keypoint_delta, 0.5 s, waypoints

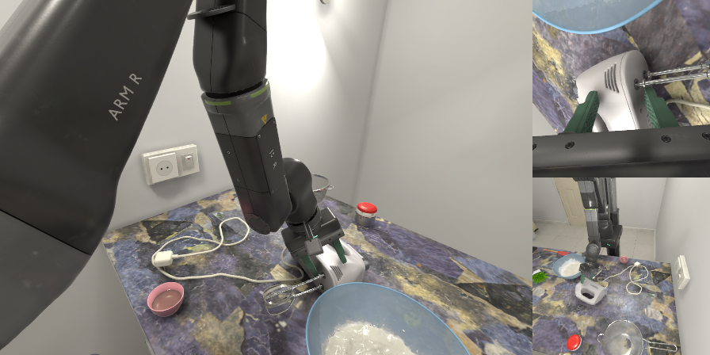R 138 383 408, 45 89 8, -88 46 -13, 56. Camera 457, 0 40 91, 100 -1 0

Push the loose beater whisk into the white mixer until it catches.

R503499499513495500484509496
